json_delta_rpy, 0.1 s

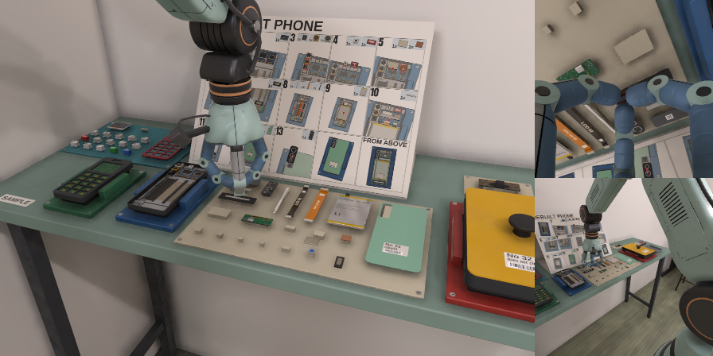R 495 -35 43, 0 0 -100, 83 56 0, 8, tips 0 -12 133, 10 6 132, -11 7 133. Camera -39 -345 397, 79 38 -48, 42 -91 -2

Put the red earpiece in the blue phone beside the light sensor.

{"arm": {"position": {"x": 11.5, "y": 19.6, "z": 0.0}, "rotation": {"roll": 0.2, "pitch": 0.2, "yaw": 0.5}, "grip": 0.03}}
